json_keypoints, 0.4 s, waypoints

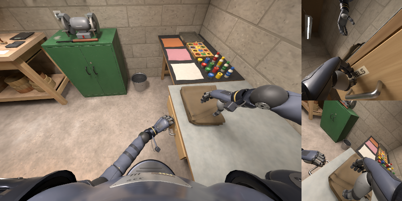R 406 -294 973, 0 1 -100, 94 34 0, 70, tips 15 4 124, 21 89 126, 4 89 125, -12 90 122, -27 88 110. L 427 -148 738, 45 -68 -57, -31 48 -82, 6, tips 15 -36 125, 21 -56 125, 4 -57 125, -13 -57 122, -28 -60 109. Base. Head 0 53. Camera 124 1 1397, 61 0 -80, 0 -100 0
{"right": {"points": [405.8, -294.2, 1092.6, 363.6, -308.8, 972.5, 448.3, -278.3, 972.7], "thumb": [14.8, 4.1, 124.1], "index": [21.3, 89.2, 125.6], "middle": [3.8, 89.0, 125.0], "ring": [-12.3, 90.0, 121.8], "little": [-26.7, 87.6, 109.6]}, "left": {"points": [372.3, -65.7, 806.4, 422.8, -141.6, 727.4, 430.8, -153.9, 748.5], "thumb": [14.9, -35.8, 124.7], "index": [21.2, -56.1, 124.8], "middle": [4.3, -56.9, 124.7], "ring": [-12.6, -57.4, 121.6], "little": [-27.8, -60.3, 109.2]}, "base": [0.0, 0.0, 0.000], "head": [0.000, 0.919]}

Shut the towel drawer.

{"right": {"points": [406.3, -295.3, 1091.9, 363.9, -309.8, 971.8, 448.9, -279.2, 972.1], "index": [21.2, 89.7, 125.4], "middle": [3.8, 89.2, 125.1], "ring": [-12.3, 90.1, 121.7], "little": [-27.4, 91.3, 108.2]}, "left": {"points": [373.0, -80.0, 805.6, 422.5, -155.1, 724.9, 431.6, -169.1, 748.8], "thumb": [14.9, -35.1, 124.8], "index": [21.2, -63.1, 126.8], "little": [-27.7, -59.8, 109.2]}, "head": [-0.001, 0.919]}
